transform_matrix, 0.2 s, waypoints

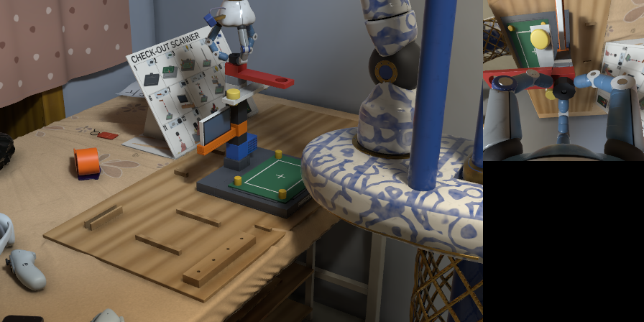R 480 -63 308, 0 0 -100, 80 -60 0, 36, tips 0 -26 132, 22 13 132, -23 13 133. Base. Camera -429 1369 829, 48 -77 -42, -85 -53 -1
matrix: 0.604 0.797 0.001 0.480 0.797 -0.604 -0.001 -0.063 0.000 0.002 -1.000 0.308; gripper: 0.036; thumb: 0.000 -0.026 0.132; index: 0.022 0.013 0.132; middle: -0.023 0.013 0.133
base: 0.000 0.000 0.000

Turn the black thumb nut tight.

matrix: 0.132 0.991 0.002 0.480 0.991 -0.132 0.000 -0.063 0.000 0.002 -1.000 0.308
